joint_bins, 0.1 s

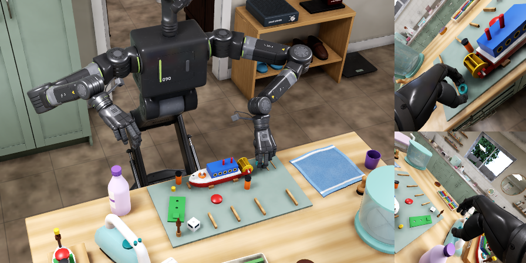R joints 79 72 -45 109 86 -65 11, 498 -307 303, 31 15 -94, 85 41 34, 42, tips 15 18 125, 24 75 125, 7 75 125, -10 40 66, -22 39 59. L joints 86 58 -99 119 46 -59 66, 470 203 25, 0 0 -100, -99 16 0, 28, tips 15 -24 124, 24 -68 125, 6 -68 125, -10 -40 66, -21 -39 60. Torso joints 280. Base. Camera 1788 -595 1429, -71 29 -64, 37 93 1

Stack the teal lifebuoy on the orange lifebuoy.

128 128 128 128 128 128 128 112 128 128 128 128 128 128 128 128 128 128 128 128 128 128 128 128 128 128 128 128 128 128 24 128 126 127 128 129 128 128 130 127 128 128 128 129 128 128 128 128 128 128
